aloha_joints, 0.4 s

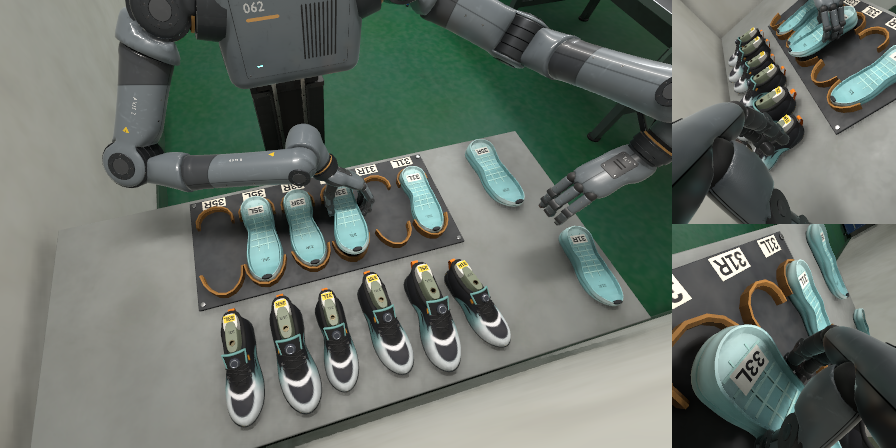R joints 24 37 -60 122 -149 61 156, 323 57 59, 38 -9 -92, -1 99 -11, 59, tips 17 7 124, 27 84 125, 6 82 124, -16 82 121. L joints 27 62 -2 82 91 -105 -74, 529 456 235, 0 14 -99, -8 99 14, 83, tips 17 3 123, 28 -97 125, 6 -96 124, -17 -97 121. Torso joints 738. Base. Camera 755 -109 796, -47 15 -87, 29 96 1
[0.477, 1.077, -0.027, 1.439, 1.589, -1.830, -1.293, 0.86, 0.017, 0.003, 0.123, 0.028, -0.097, 0.125, 0.006, -0.096, 0.124, -0.017, -0.097, 0.121, 0.421, 0.652, -1.046, 2.124, -2.607, 1.060, 2.714, 0.62, 0.017, 0.007, 0.124, 0.027, 0.084, 0.125, 0.006, 0.082, 0.124, -0.016, 0.082, 0.121, 0.738, 0.000, 0.000, 0.000]

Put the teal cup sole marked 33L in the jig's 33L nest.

[0.477, 1.077, -0.028, 1.439, 1.589, -1.829, -1.293, 0.86, 0.017, 0.003, 0.123, 0.028, -0.097, 0.125, 0.006, -0.096, 0.124, -0.017, -0.097, 0.121, 0.384, 0.651, -1.071, 2.104, -2.621, 1.021, 2.706, 0.47, 0.020, 0.043, 0.118, 0.025, 0.063, 0.122, 0.006, 0.070, 0.122, -0.016, 0.075, 0.120, 0.738, 0.000, 0.000, 0.000]
